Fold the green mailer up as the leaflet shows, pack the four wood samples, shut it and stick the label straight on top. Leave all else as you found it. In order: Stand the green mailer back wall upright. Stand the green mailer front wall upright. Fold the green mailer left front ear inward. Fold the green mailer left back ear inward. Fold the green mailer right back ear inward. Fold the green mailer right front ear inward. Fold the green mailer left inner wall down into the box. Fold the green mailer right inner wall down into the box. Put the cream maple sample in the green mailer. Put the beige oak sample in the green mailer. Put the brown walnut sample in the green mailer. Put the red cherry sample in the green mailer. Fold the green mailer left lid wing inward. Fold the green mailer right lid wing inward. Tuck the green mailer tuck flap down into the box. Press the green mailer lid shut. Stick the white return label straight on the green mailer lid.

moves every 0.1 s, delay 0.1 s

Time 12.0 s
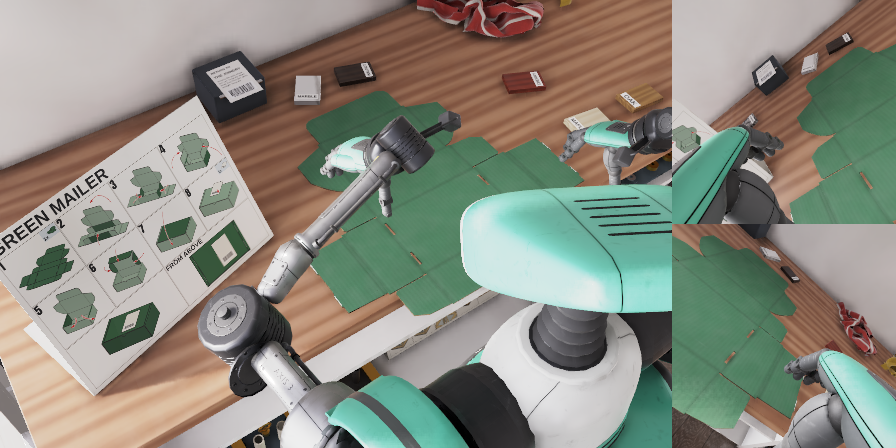C552 R611740465500600499442501582096t515488623i521606624m504606625r487607622l472604602e653634391 L510724444500600500557500418096t515512623i521394624m504394625r487393622l472396602e469702363

hold
R500496500e497494501 L500496500e504505500
R500489499e494484502 L500488499e512509498
R500480499e493475503 L500480499e518506497
R500476499e493470504 L500477499e521502496
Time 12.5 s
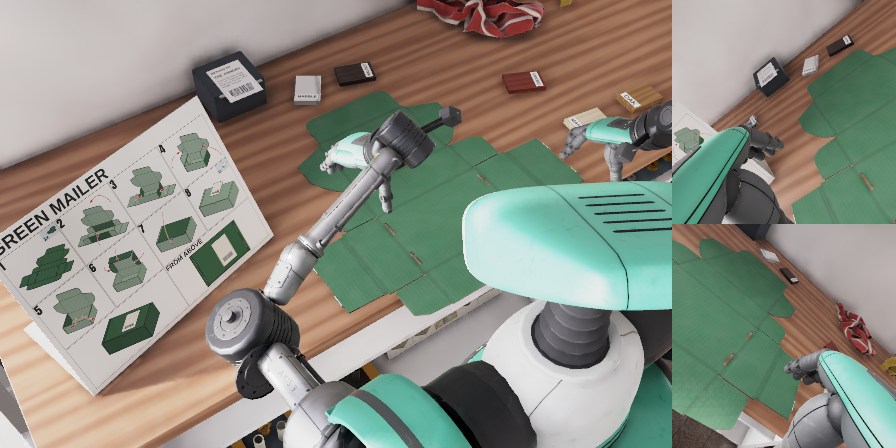C552 R611736464500600499442501582096t515488623i521606624m504606625r487607622l472604602e652631391 L510721444500600500557500418096t515512623i521394624m504394625r487393622l472396602e471704363

R501478499e493471505 L501479499e522500496
R500483500e495475507 L500484500e521500495
R500490501e496484507 L499492501e520506496
Re497493504 Le515509498
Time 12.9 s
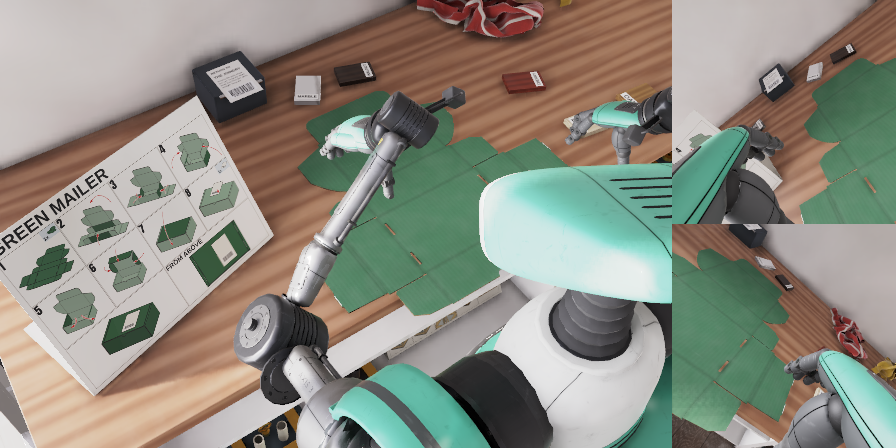C552 R611727464500600499442500582096t515488623i521606624m504606625r487607622l472604602e649619393 L511712444500600500557500418096t515512623i521394624m504394625r487393622l472396602e480704362

R499501500 L500502500
hold
hold
hold
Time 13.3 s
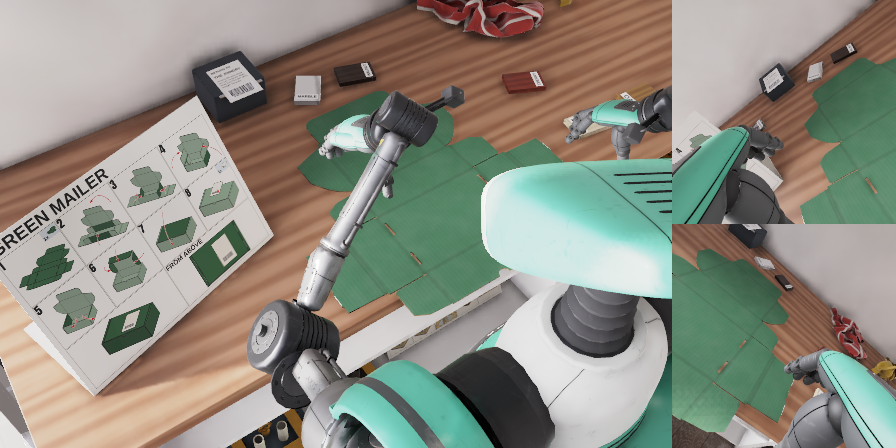C552 R611728465500600499442501582096t515488623i521606624m504606625r487607622l472604602e648617394 L510712444500600500557500418096t515512623i521394624m504394625r487393622l472396602e484707361

B499498501
B498493503
B496485506
B493477509
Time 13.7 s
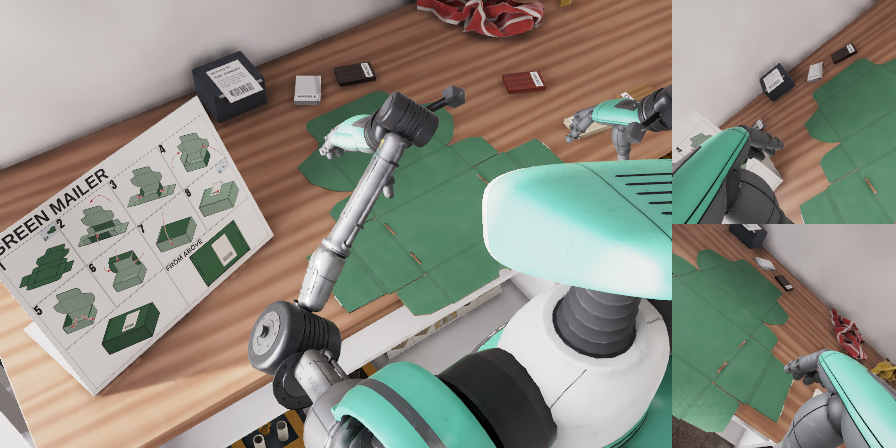C552 R611727465500600500442501581096t515488623i521606624m504606625r487607622l472604602e649617395 L511712444500600501558500418096t515512623i521394624m504394625r487393622l472396602e485706361

B491470512
R504501501 B490465514
B489461516
L500500500 B488459517
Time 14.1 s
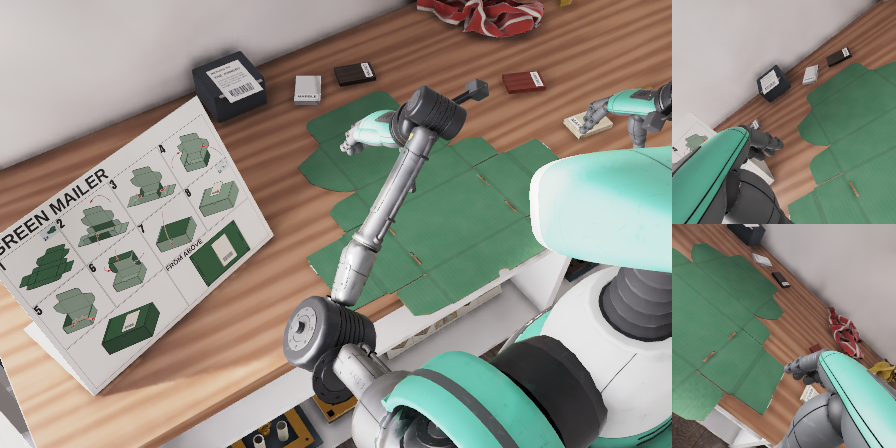C552 R620728472500600499439500579096t515488623i521606624m504606625r487607622l472604602e659617402 L521712447500600500561500420096t515512623i521394624m504394625r487393622l472396602e495706363

B488458518
B488458517
B489460516
B490464514
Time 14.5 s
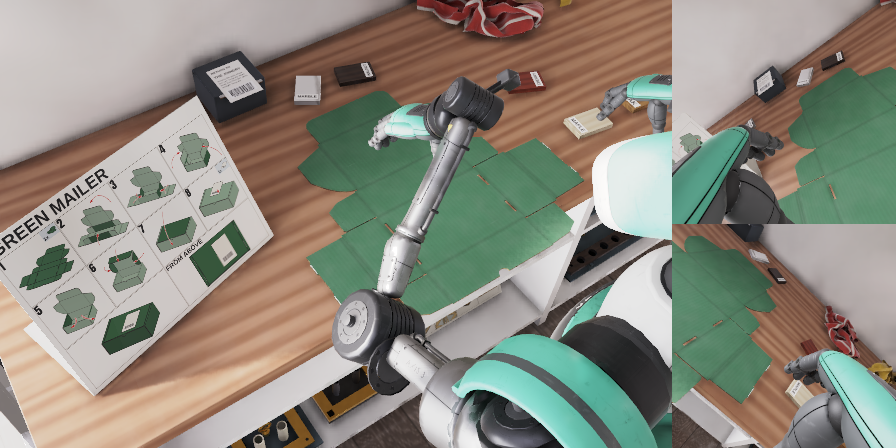C552 R630728481500600499435501576096t515488623i521606624m504606625r487607622l472604602e673617413 L532712451500600500565500424096t515512623i521394624m504394625r487393622l472396602e511707365

B491470513
B493477510
B496484507
B498492503
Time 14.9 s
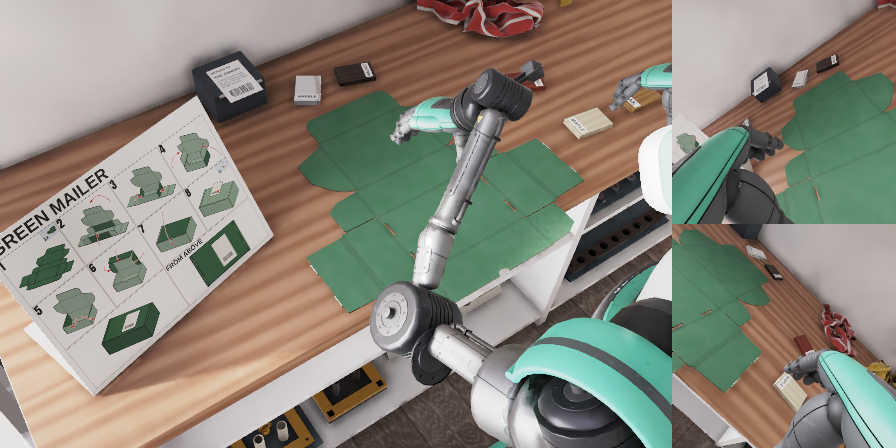C552 R638728488500600499432500574096t515488623i521606624m504606625r487607622l472604602e682617422 L541712455500600500567500426096t515512623i521394624m504394625r487393622l472396602e523706368

hold
hold
hold
hold
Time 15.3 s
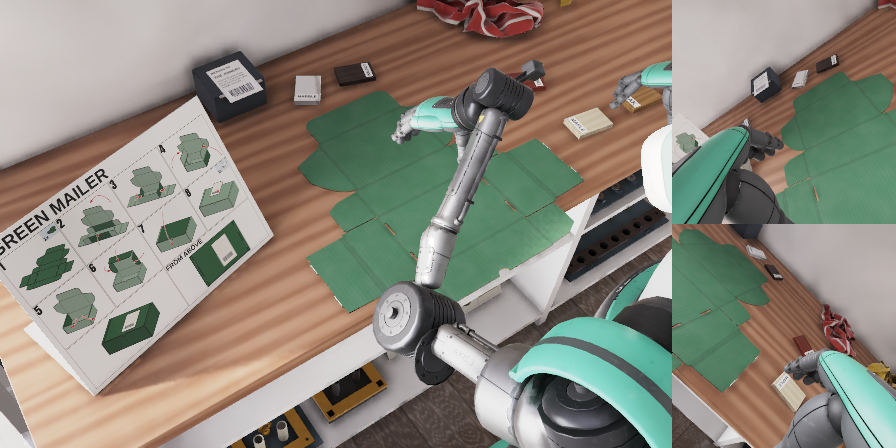C552 R637728488500600499432501573096t515488623i521606624m504606625r487607622l472604602e684617423 L540712455500600500567500426096t515512623i521394624m504394625r487393622l472396602e525706369

hold
hold
R498500501501500500500
R492500504503499501500
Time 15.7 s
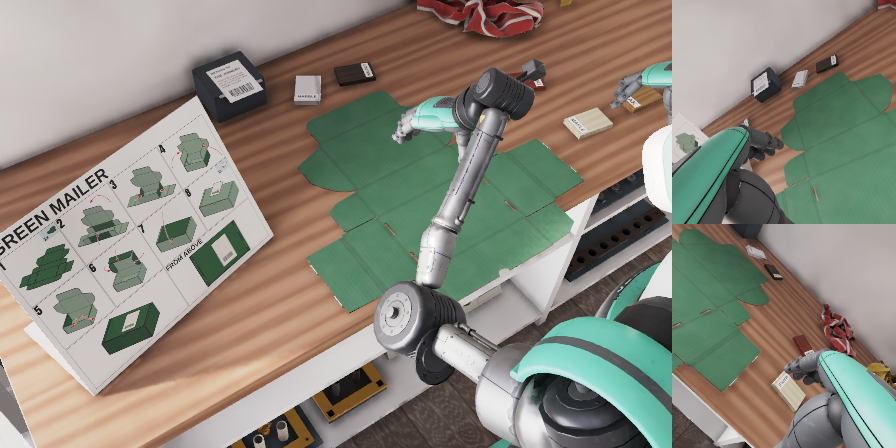C552 R638728488500600499432500573096t515488623i521606624m504606625r487607622l472604602e684617423 L541712455500600500567500426096t515512623i521394624m504394625r487393622l472396602e525706369

R485500509505498502500
R480500515507498502500
R474500518509498503500
R469499521511499504500e511524517
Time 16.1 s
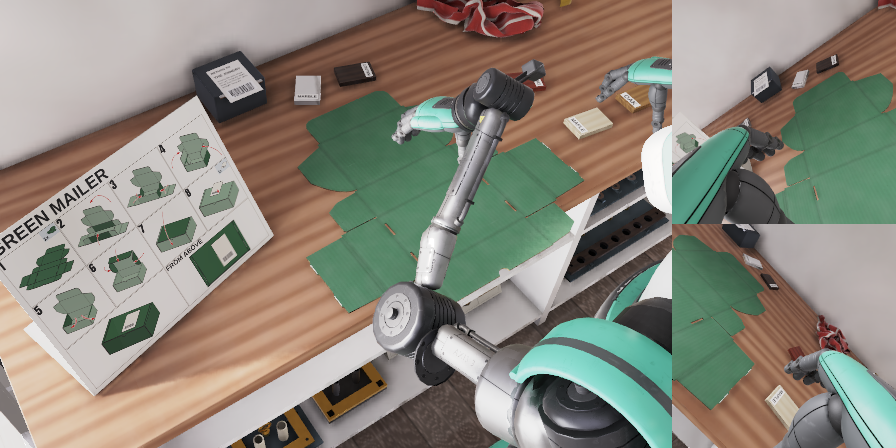C552 R631728493498600508430493571096t515488623i521606624m504606625r487607622l472604602e686621426 L541712455500600500567500426096t515512623i521394624m504394625r487393622l472396602e525706369

R465497523512500504500e513531519
R463494524512501504500e513536521
R462492524512502504500e512541522
R463489524512505504500e511545521
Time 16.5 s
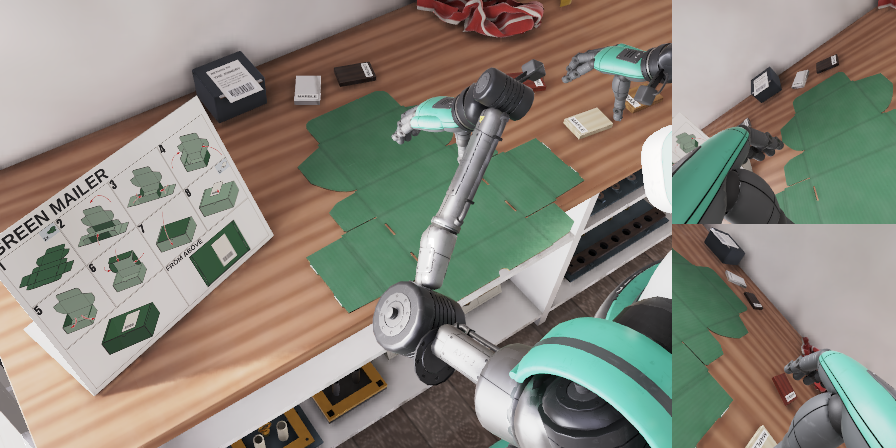C552 R615726504492597524431477569096t515488623i521606624m504606625r487607622l472604602e690632435 L541712455500600500567500426096t515512623i521394624m504394625r487393622l472396602e525707369

R467489522510507503500e508550520
R472488519507508502500e505552518
R477489515504509500500e500553517
R483490511500510499500e497554514
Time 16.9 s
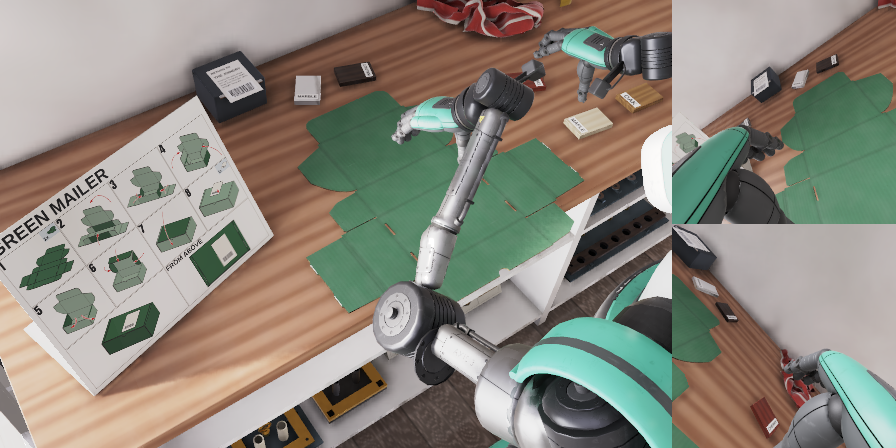C552 R602722513492593536439467572096t515488623i521606624m504606625r487607622l472604602e693652443 L541712455500600500567500426096t515512623i521394624m504394625r487393622l472396602e525707369

R488495506496510499500
R493498502492508498500
R497501497489506497500e487550505
R499504492487504497500e486548502
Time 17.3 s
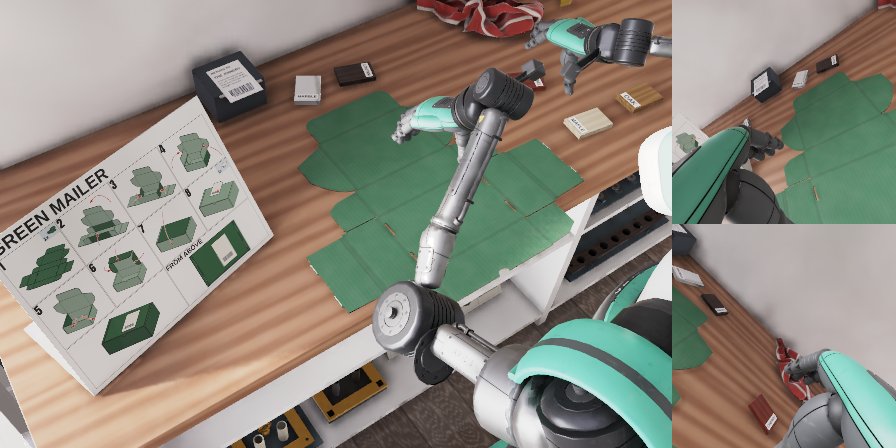C552 R597720515499596529448475582096t515488623i521606624m504606625r487607622l472604602e691675448 L541712455500600500567500426096t515512623i521394624m504394625r487393622l472396602e525707369

R501507488486502497500e485543499
R502508485486500497500e485538498
R502507485486499498500e485533497
R502507486487498499500e487528496
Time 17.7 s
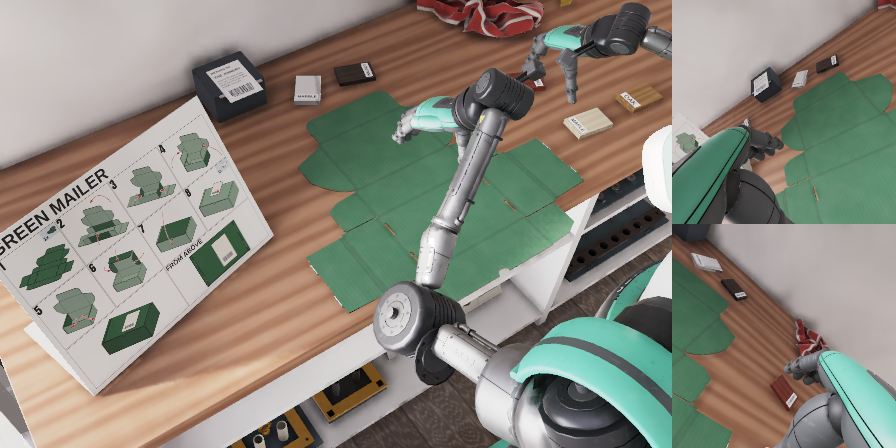C552 R598723509504600509450494586096t515488623i521606624m504606625r487607622l472604602e685693448 L541712455500600500567500426096t515512623i521394624m504394625r487393622l472396602e525706369

R501505487490497499500e488521497
R501504489492497499500e490516497
R501503492494498499500e493511498
R500501496497499500500e496505499
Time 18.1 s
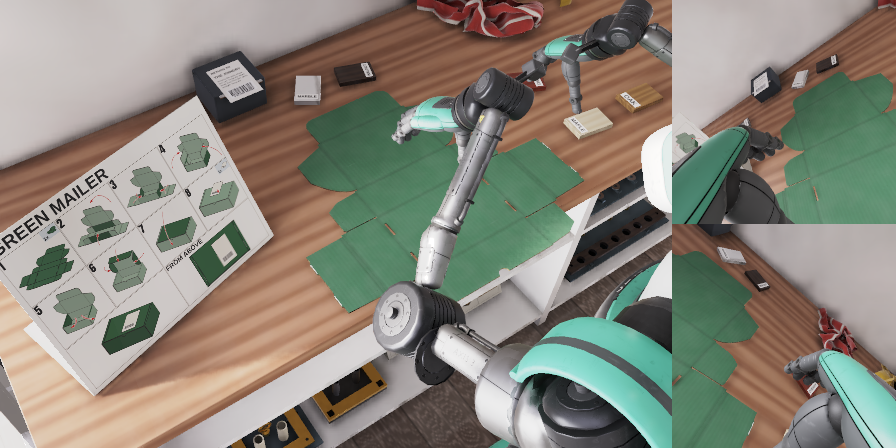C552 R599725503505600494446507584096t515488623i521606624m504606625r487607622l472604602e680703446 L541712455500600500567500426096t515512623i521394624m504394625r487393622l472396602e525706369

R500500499e499502500
hold
hold
hold
hold
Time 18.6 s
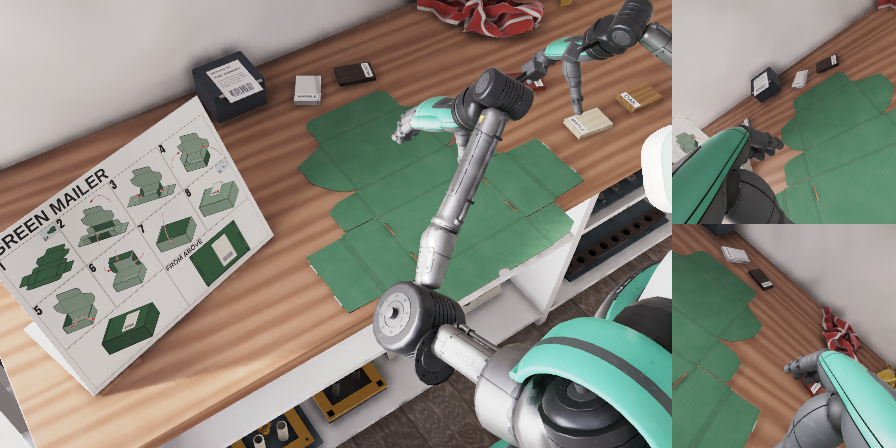C552 R599725503505600493446509584096t515488623i521606624m504606625r487607622l472604602e679705446 L541712455500600500567500426096t515512623i521394624m504394625r487393622l472396602e525707369

R496511500t500501501i500499501m500498500r500498500l500499501 L484516493500502500500e481501484
R491521500t500507501i500493501m500493500r500493500l500495503 L467532486499504499500e467505468
R488526499t500512501i500488501m500488500r500488500l500492504 L458540482498505498500e470511461
R488525499t500515501i500486501m500488500r500488500l501492504 L458540482498506499500
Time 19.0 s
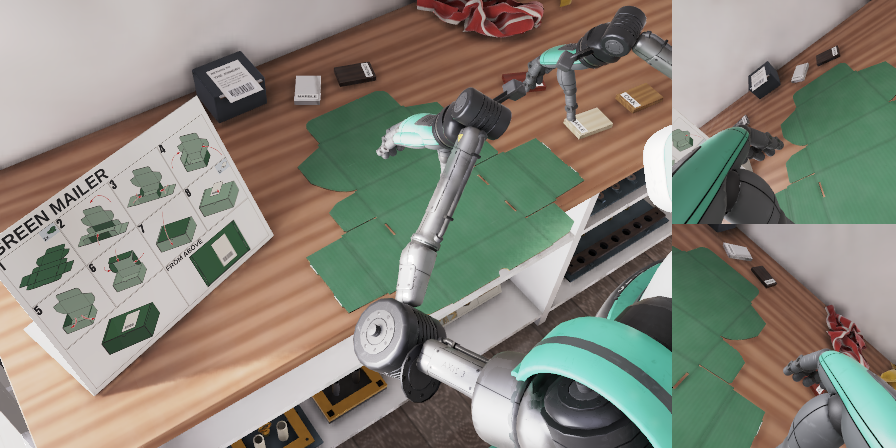C552 R597731503505600493446509584094t515492624i521601625m504602625r488602622l472601604e678706446 L532721451501600499565499424096t515512623i521394624m504394625r487393622l472396602e518707362

R489525500t500513500i500488500m500488500r500488500l501492504 L460539482499506499500
R491525500500500500500t500512500i500489500m500488500r500488500l500492503 L461539483499505499500
R490525500t500506500i500490500m500488500r500488500l500491502 L462539483498505499500
R490526501t500506500i500496500m500495500r500495500l500492501 L463539485498505499500
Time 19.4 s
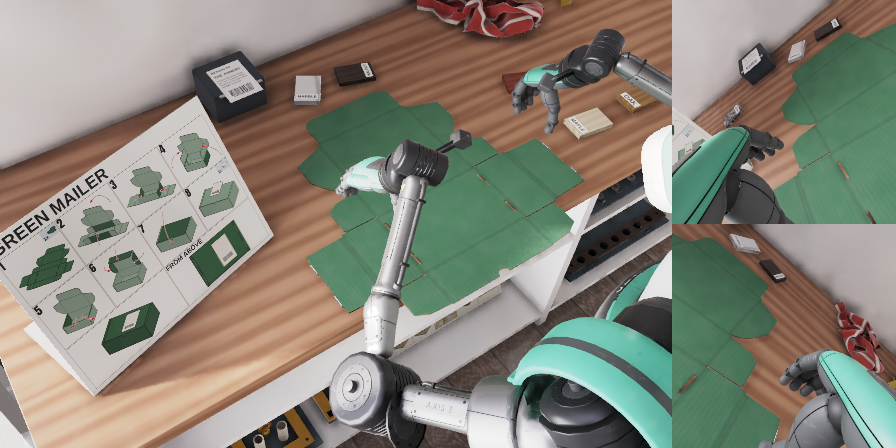C552 R592742502505600492446509584061t515509624i521584626m504586625r488586622l472590609e675711444 L515738444502600497558496419096t515512623i521394624m504394625r487393622l472396602e511713346

R491528503t500504500i500496500m500495500r500496500l500494500 L473537492
R493530506t500510499i500496499m500498499l500496500 L485533501500501500500
R495531508t500501500i500498500m500498500l500499500 L493531506
R496529508t500506500i500496500m500497500l500499500 L496529507
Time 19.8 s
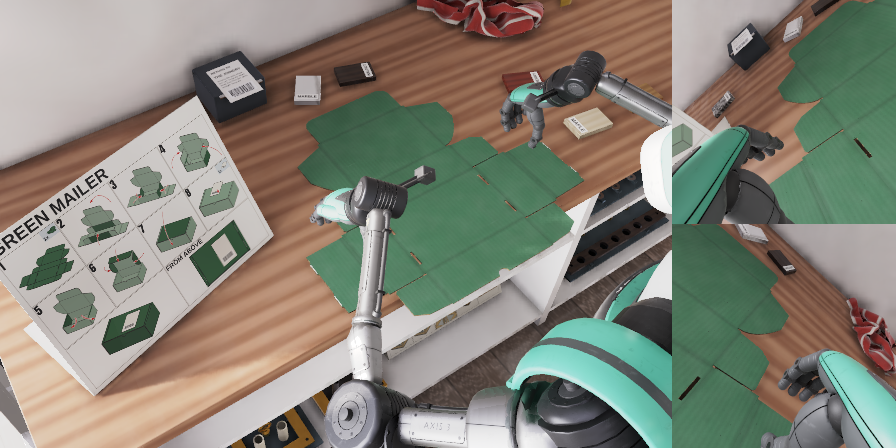C552 R588755504505600492446509584048t515516624i521578625m504580625r488580622l472582609e671715443 L505753442503600495555494416096t515512623i521394624m504394625r487393622l472396602e510716338

R498518505t500497500i500501500m500500501 L498518505
Rt500498500 L499506502
Rm500501500
R500499499
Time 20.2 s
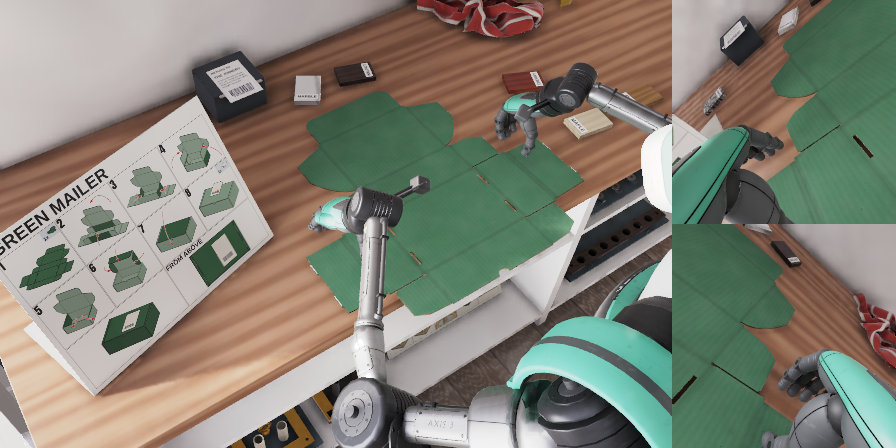C552 R587761506505600492446509583049t515515624i521579625m504579626r488580622l472582609e669717442 L504760444503600495555495416096t515512623i521394624m504394625r487393622l472396602e512718339

hold
hold
R500504500 L499504500
R500512500 L499512500
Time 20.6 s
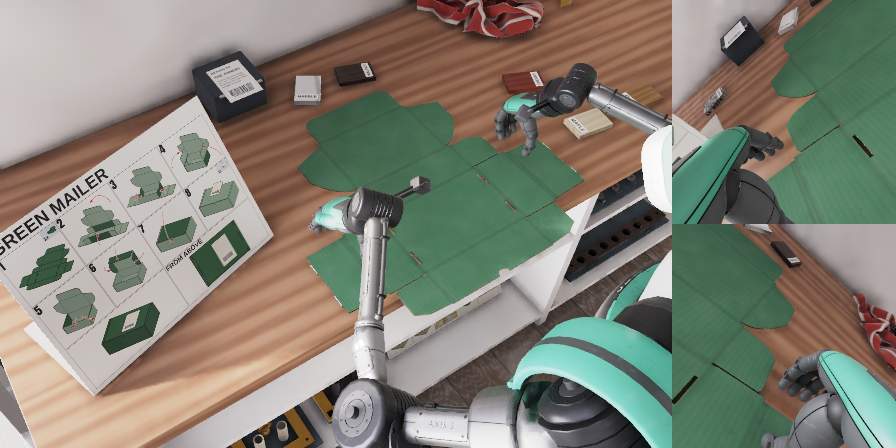C552 R587761506505600493446509584050t515514624i521579625m504579625r488580622l472582609e669717442 L504760444503600496555495416096t515512623i521394624m504394625r487393622l472396602e512718339

R500515500 L500515500
R500510500 L501511500
R500506500 L501507500
R500507500
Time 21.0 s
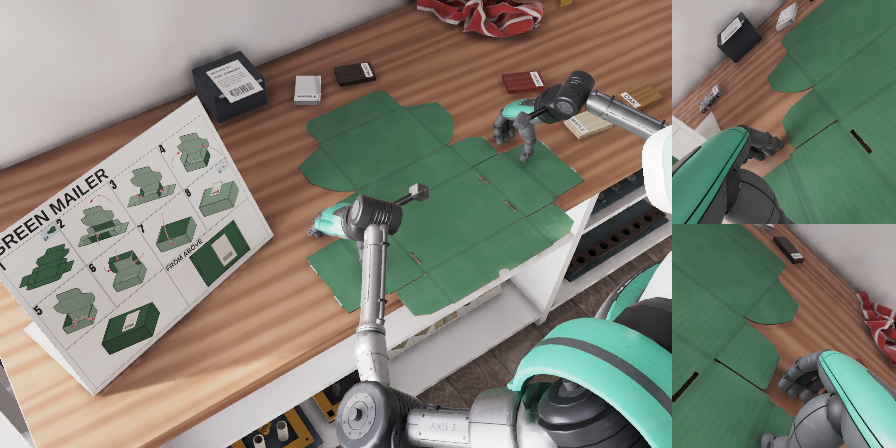C552 R587765506504600493446508584049t515514624i521579625m504579625r488580622l472582609e668718441 L504764444502600496555496416096t515512623i521394624m504394625r487393622l472396602e513719339

L500506500
Ri500501501
Ri500502501m500502501
Lm501500501
hold
R503506496498500498500 L502505496
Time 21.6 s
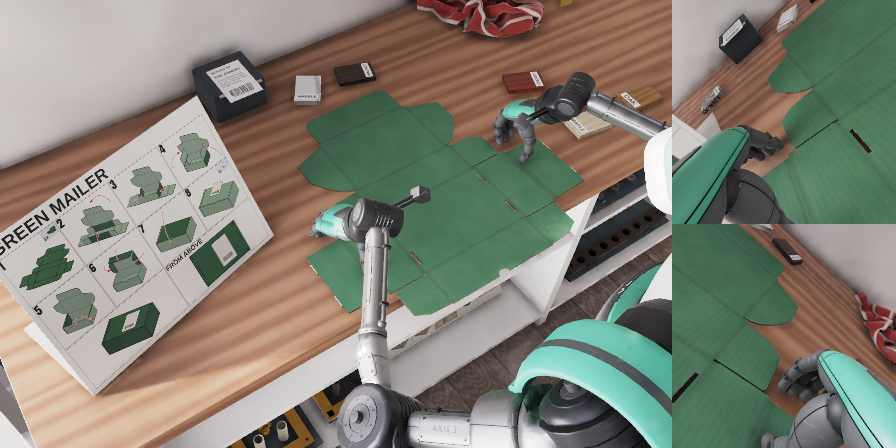C552 R587765506503600494446507584049t515514624i521578625m504579625r488580622l472582609e669719441 L504764444501600497555497416096t515512623i521394624m504394625r487393622l472396602e513719339

R506505490i500503500 L505504490497501498500
R511505482497500497500i500502500 L510504483497501497500m501502502
R516504475i500498500 L515503476497500497500
R520505470 L518503471m500509503
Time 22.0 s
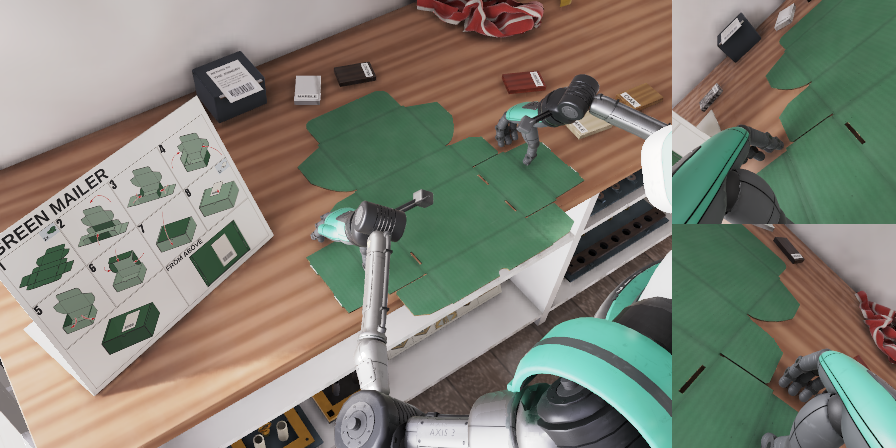C552 R589765503504600494446508584053t515514624i521584625m504581625r488580622l472582609e672718440 L506764440502600497554496416096t515512623i521394624m504387624r487393622l472396602e512720335

R520505469i500495500 L519503470m500511502
R516505476m500498500 L515504476m500511502
R508505487i500494500 L508504488m500511502
Rm500497500 L502504496m500510502
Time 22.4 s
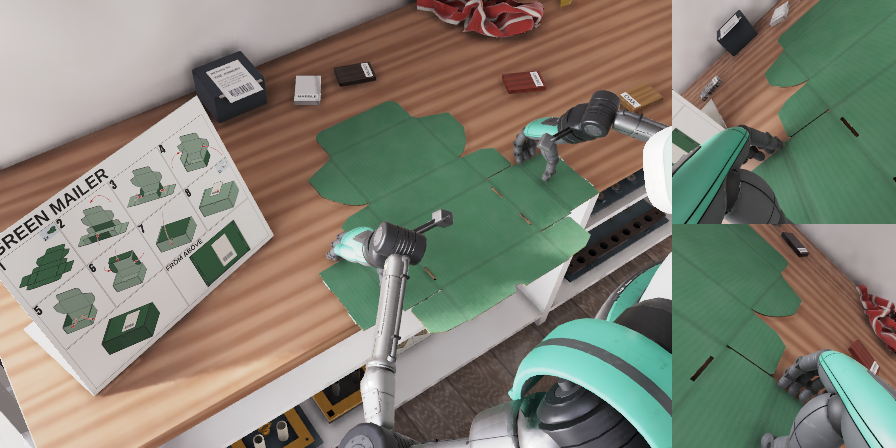C552 R596765492505600493446508584052t515514624i521582625m504581625r488580622l472582609e682715435 L513764429503600497554496416096t515512623i521394624m505390625r487393622l472396602e512723326

Ri500495500
Ri501495500 Lm500510501
R501499499 L500499499
R499489502 L498489503
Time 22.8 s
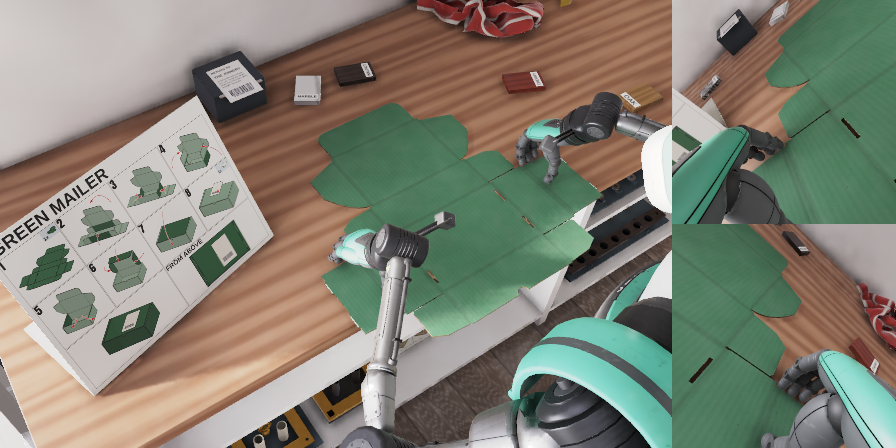C552 R597765491505600493446509584050t515514624i521580625m504579625r488580622l472582609e683715434 L513764429503600496554495416096t515512623i521394624m504393625r487393622l472396602e512723325

R495480514496501505500t500505500i500495500r500494500l500494500 L508484506501504501500m499506501
R491477530492503517500t500511500i499492500r500489500l500489500 L529487507506511504500m499496500e500500499
R490478540489505526500t500512500i499488500r500488500l500488500 L546494506510516506500m500493499e503504493
R490478544488506529500t500511500i500488500r500488500l500488500 L551497506511518507500m500493499
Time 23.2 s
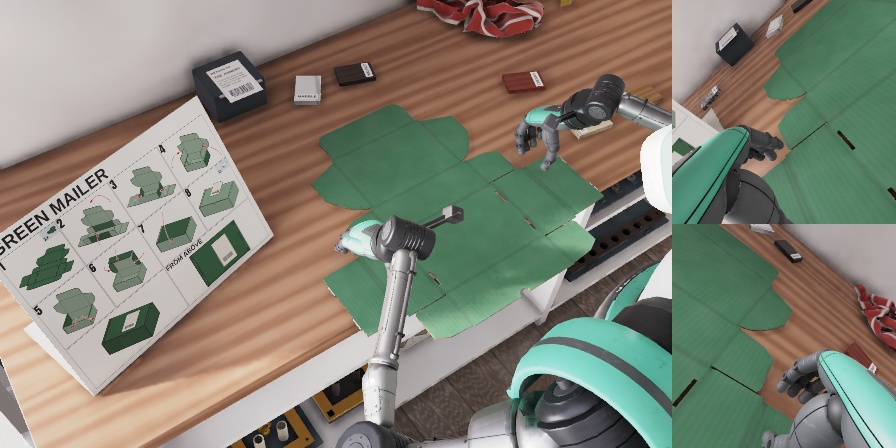C552 R594759497495599486447509584042t515519624i521573625m504578625r488575622l472576609e681715437 L518759431501600499548499412096t515512623i521394624m504401626r487393622l472396602e512722326

R488482544487506530500t500510500i500488500r500488500l500488500 L551499506512520508500
R485489542488506529500t500510500i500494500r500494500l500495500 L550503506514521508500
R483497541489506528500t500501500i500499500m500499500r500501500l500501500 L548506506515523509500
R481504539489506527500t501508497i500494498m500494499r500501500l500502500 L546509506516524509500
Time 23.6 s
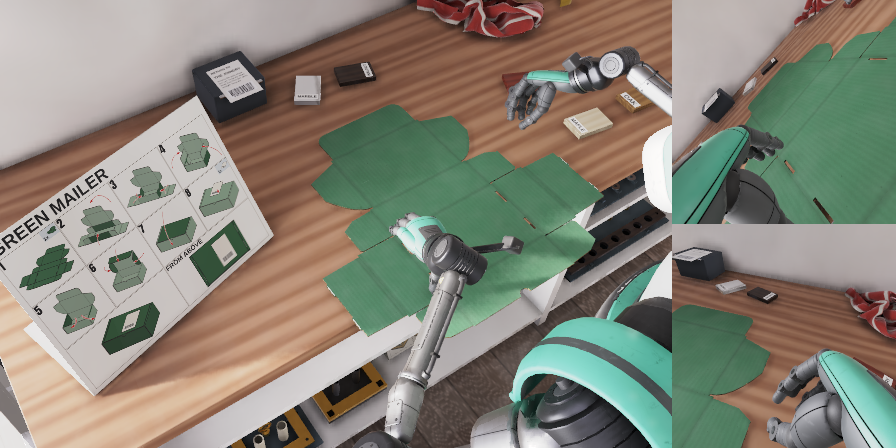C552 R587751515454584471451504587022t515532624i521559626m504578625r488560622l472562609e671718440 L539759434491598518520520404096t515512623i521394624m504394625r487393622l472396602e515725323

R481507536489506526500t500501500i500498500m500498500r500497500l500497500 L542510506515524509500
R482508531490506522500t500502501m500493500 L537510506514521508500
R483508527492505519500m500490500 L533510506513519507500
R488505518495503513500t500501500m500488500 L522508503509513504500t503498501
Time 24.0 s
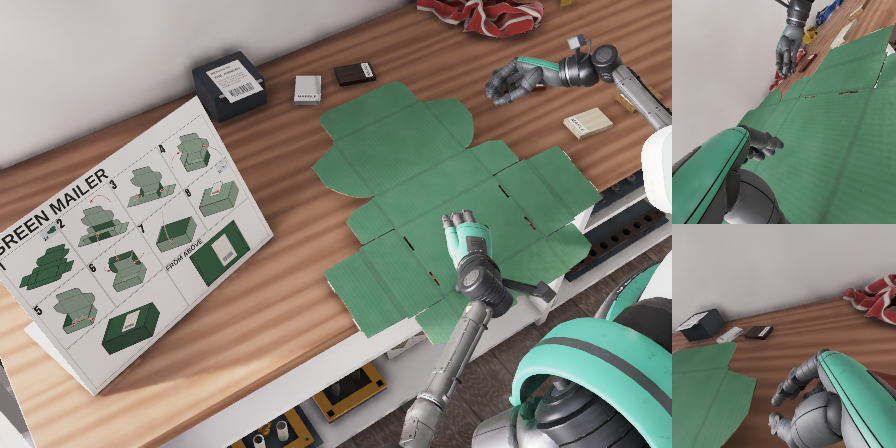C552 R579751530425555464458501591015t515535624i521557625m504574625r488559622l472561609e651719446 L557762438488590543484541410096t513513622i521394624m504394625r487393622l472396602e518728320

R493502506498501506500m500488500 L509504501
R499500501500501501500t501511497i500495498m500499499 L501502500501501500500t503498501
Rt499499500i500500499m500502500
R501501500t499498500m500499500 Lt500499500
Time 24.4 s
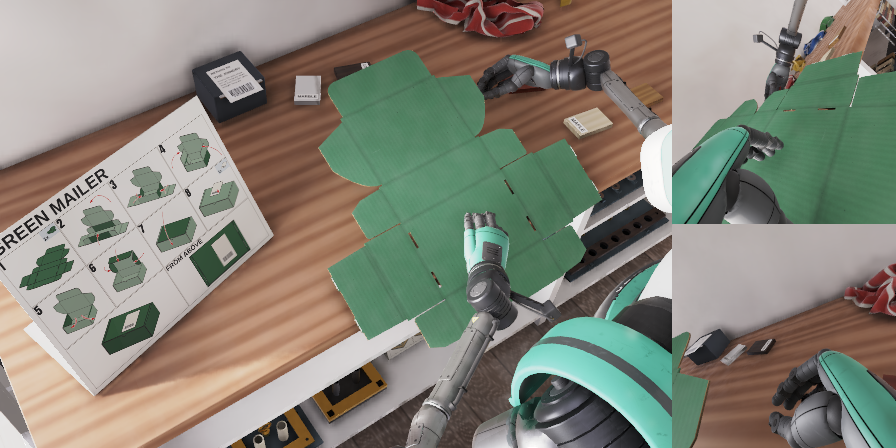C552 R575752534418544464460500592006t516538624i521556625m504561625r488558622l472560609e643715450 L563763439490586551472547416096t515513623i521394624m504394625r487393622l472396602e519729320

Rt500507497i500496499m500494499 L499500501t508497501i500496499m500499500
Rt502520491i499489496m500491497 Lt538472501i502485493m500489498r500496499l500499500
Rt504526488i499486495m500492497 Lt559440487i503476486m500473493r498485494l497496497
Rt503520490i499488495 Lt550414467i505471479m500465486r497477489l493489491
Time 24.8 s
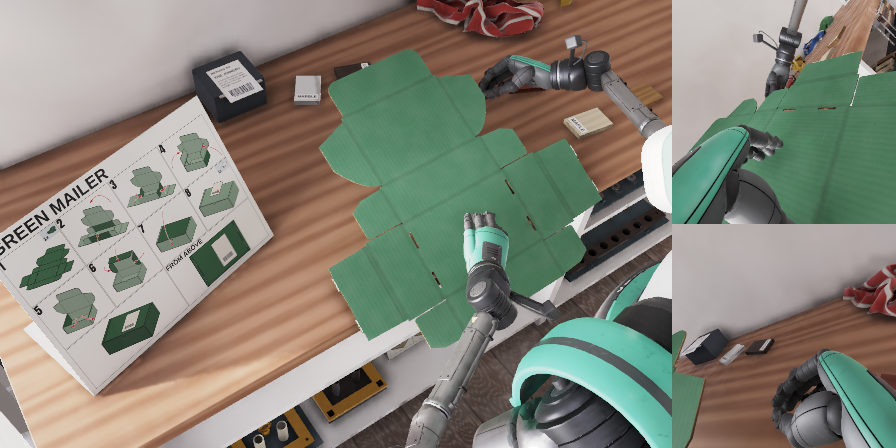C552 R575752535418544464460500592000t515544621i521553624m504558624r488558622l472560609e643715450 L563763439490586551472546416096t527508624i521390622m504391625r487392621l472396602e519729320

Lt509411453i504476479m501470483r496474484l490483485
Ri499488494m500497499 Lt482438463m501484488l491486487
Ri499488495 Lt477468481i501492491m500490491r498490492
Rt503515491i499489495 Li501496495m500494494r499491491l497496495
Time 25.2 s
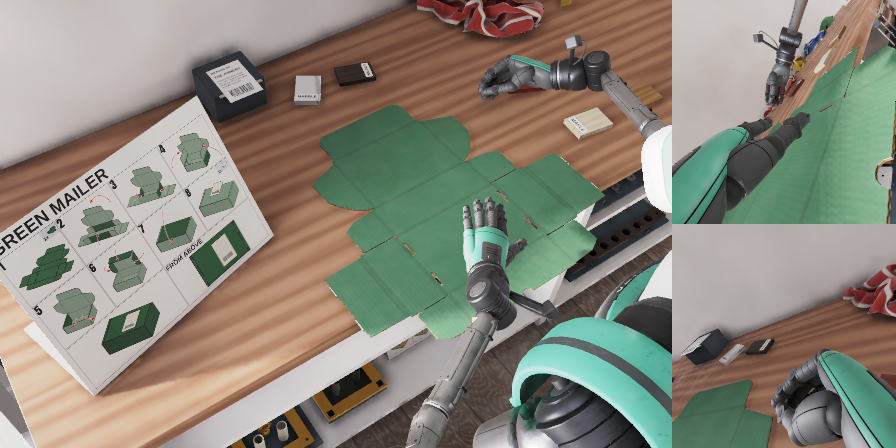C552 R575752535418544464460501592000t514549620i521554624m504555623r488558622l472560609e643715450 L563764439490586551472547416035t570407581i526361603m504353608r484364606l463383592e519729320

Rt500486504i500505502m500503502 Lt494496499
Rt500485504 Lm500498498l499498498e506504498
Ll499496494e518512492
Lt501500500e528518488
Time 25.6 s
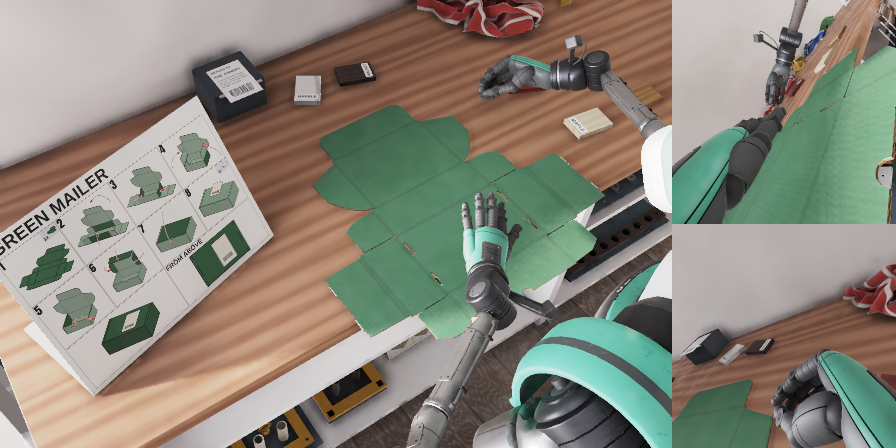C552 R575752535418544464460501592001t514540622i522557626m504556624r488558622l472560609e643715450 L563763439490586551472547416028t556396575i527360602m504347602r483355598l461381591e520730319

Rt500499501 L501500500t501500499e533519487
Le535517488
R500499500i500499500 L500501499t499499500e537515490
Lt501500500e538513491
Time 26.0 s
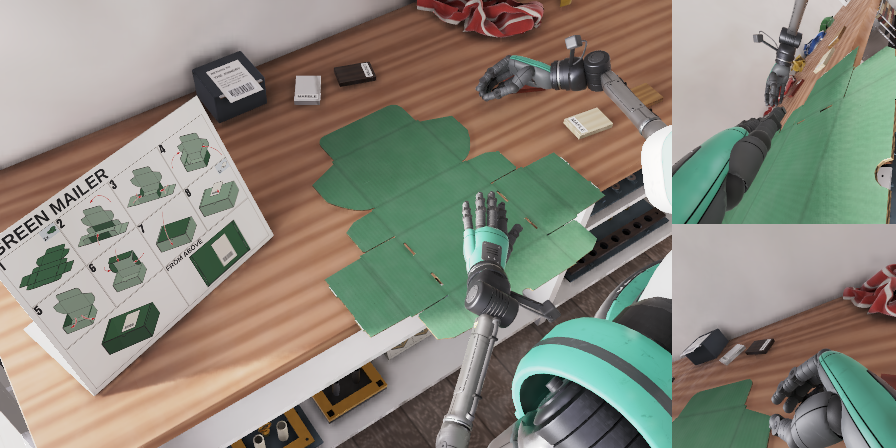C552 R575752534418544464460501592008t514535624i522559626m504557625r488558622l472560609e643715450 L563763439491586551472547416028t556396574i527360602m504346602r482355597l461380588e533737314

Ri500499499 Lt499500500e540511493
Rt501501500i499499499 Lt499500500e542509496
L500500500499500501500e532506498
Le515503500
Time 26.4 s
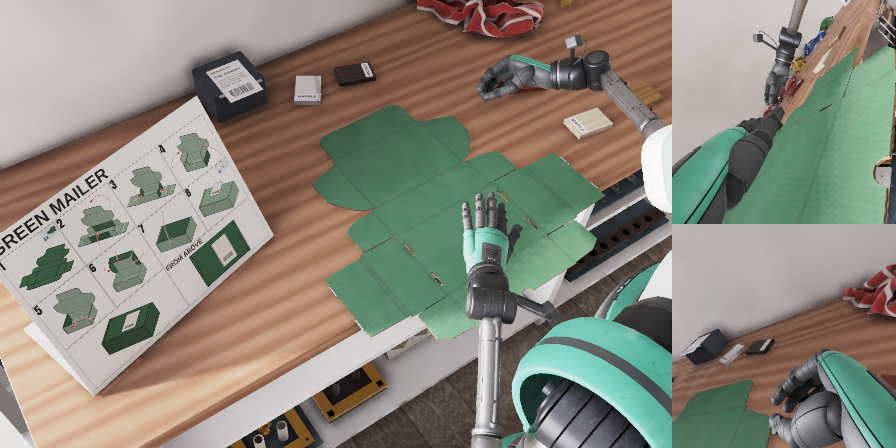C552 R575752535418544464460500592007t514535624i521557625m504557625r488558622l472560609e643715450 L563763439491585551473547416028t555396574i527360602m504346602r483355597l461380588e549742311

L500500500
hold
hold
R499504497 L499512503510500505500
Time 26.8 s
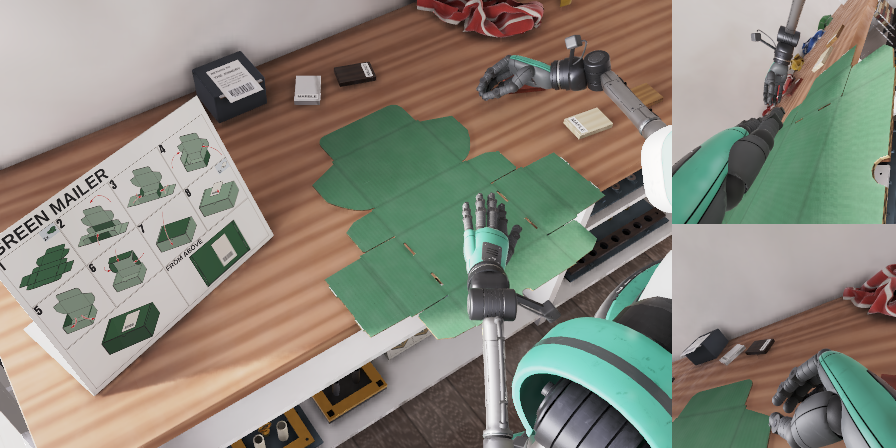C552 R575752535418544464460501592006t515536624i521557625m504557625r488558622l472560609e643715450 L563764439490586550472546416028t555396574i527360601m504346602r483355597l460379588e553742311

R497509494 L498524507518500510500
R496509494 L498529506518500511500
R497506496 L498525505515500510500
R499504498 L499521503511500507500
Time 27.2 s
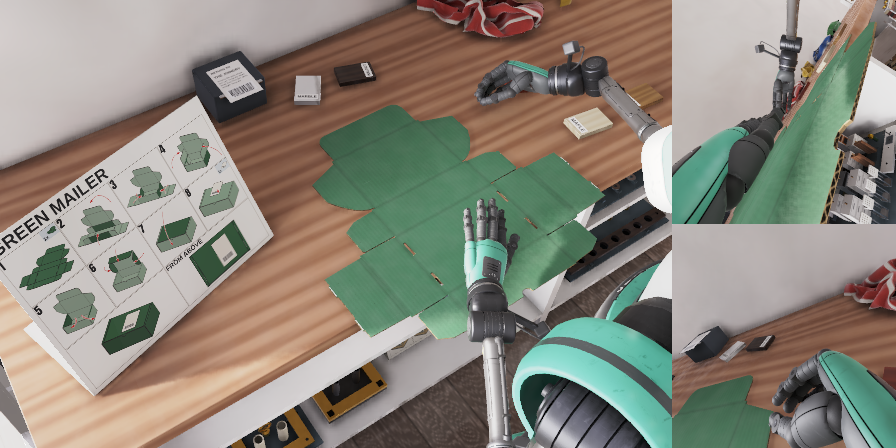C552 R574755533418544464460500592006t515536624i521557625m504557625r488558622l472560609e643717449 L562771442481573565467558426028t555396574i527360601m504346602r483355597l460379588e555742309

L499519502507500505500
L499517501507500505500t499500500
L499515501507500505500i500497496
L499509501505500503500t499499500
